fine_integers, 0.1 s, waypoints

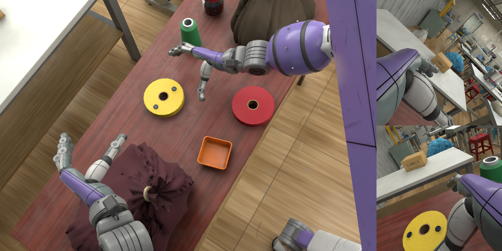R 556 -274 85, 39 71 -59, 89 -46 2, 96, tips 15 -36 107, 21 130 107, 4 130 108, -13 131 104. L 541 19 325, 46 -85 -25, -87 -49 8, 96, tips 15 12 123, 21 -106 124, 4 -106 125, -13 -107 122. Camera 214 64 941, 28 -25 -93, -84 -54 -11
55594,-27393,8457,-20926,-12824,-10883,9600,1474,-3593,10665,2101,12962,10711,379,13023,10794,-1268,13076,10433,54109,1948,32498,18140,-9852,13335,9600,1503,1195,12310,2112,-10563,12425,396,-10616,12531,-1257,-10692,12153

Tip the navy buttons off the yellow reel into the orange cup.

56016,-27366,7993,-20894,-13103,-10992,9600,1435,-3614,10694,2100,12965,10791,381,13023,10789,-1263,13008,10475,54063,1969,32518,18125,-9861,13337,9600,1503,1195,12310,2112,-10563,12425,396,-10616,12531,-1257,-10692,12153
